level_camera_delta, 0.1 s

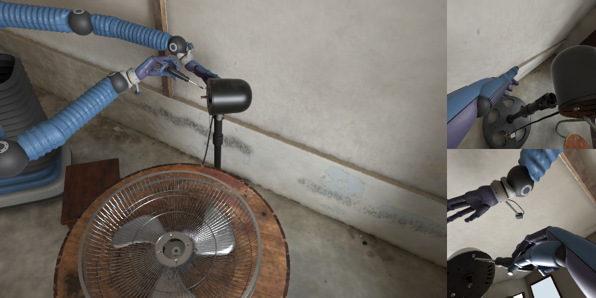R -160 715 1074, 96 8 -27, 26 -61 75, 16, tips 15 27 144, 23 55 142, 6 61 143, -9 36 58. L -55 853 1151, 15 49 -86, -80 -45 -40, 5, tips 62 -120 84, 26 -137 132, -5 -143 138, -21 -132 135. Camera 1616, 3 73 68, 100 -5 0

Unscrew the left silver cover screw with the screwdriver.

R510482504503505517485t501525497i498493498m500482491r500500500 L500500500500500500501t500499500m500500500r500499500
